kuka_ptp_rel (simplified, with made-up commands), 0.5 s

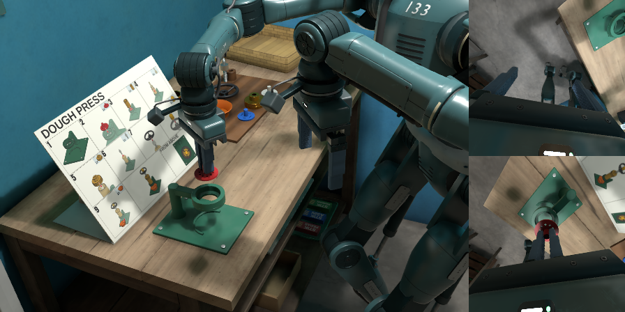R joints 86 7 -86 68 -96 92 -135, 525 3 160, 1 -1 -100, 27 -96 1, 11. L joints 99 57 -81 120 -77 102 -116, 377 225 276, 0 0 -100, 0 -100 0, 110. Torso joints 388. Base. Camera 660 873 767, -18 -81 -56, -96 27 -8

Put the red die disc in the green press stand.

R: PTP_REL {A1 -3.07, A2 -1.11, A3 -1.89, A4 -2.19, A5 -1.97, A6 -3.41, A7 -0.82}
R: GRIP(7.6)
